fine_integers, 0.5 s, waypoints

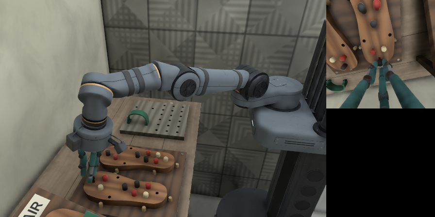R 658 407 57, 22 1 -98, -48 87 -10, 19. Camera 340 926 648, 15 -83 -54, -98 -17 0
65821,40717,5701,-7492,28250,-713,1892

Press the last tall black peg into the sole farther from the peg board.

65795,40682,5346,-7339,27619,-1021,1455
